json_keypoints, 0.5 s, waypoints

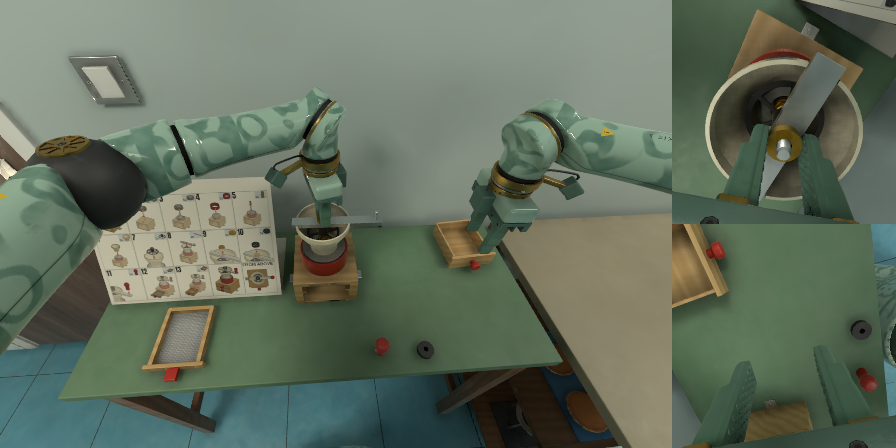R 442 -304 1041, -1 1 -100, -100 3 1, 46. L 526 -6 1032, -1 0 -100, 97 24 -1, 24. Base. Camera 125 -6 1438, 68 -5 -73, -7 -100 0
{"right": {"points": [443.6, -305.3, 1160.5, 474.9, -305.0, 1040.1, 409.4, -302.8, 1040.9]}, "left": {"points": [527.1, -6.1, 1152.4, 547.7, -0.9, 1032.2, 504.6, -11.7, 1032.6]}, "base": [0.0, 0.0, 0.000]}

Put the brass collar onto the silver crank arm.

{"right": {"points": [443.8, -305.2, 1160.5, 475.0, -304.9, 1040.0, 409.5, -302.8, 1040.9]}, "left": {"points": [527.5, -6.2, 1151.8, 557.8, 1.3, 1031.6, 495.4, -14.4, 1032.1]}}
